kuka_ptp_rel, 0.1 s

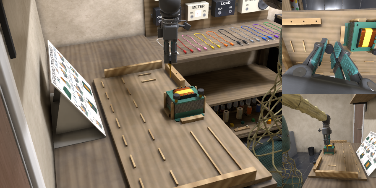R joints 127 50 50 115 107 72 -94, 667 -248 195, -1 0 -100, 53 85 -1, 21. Torso joints 622. Camera 1353 739 728, -41 -76 -51, -86 50 -5

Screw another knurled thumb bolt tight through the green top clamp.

PTP_REL {A1 -1.40, A2 -2.09, A3 1.64, A4 -2.09, A5 0.75, A6 0.18, A7 -7.75}
GRIP(12.2)
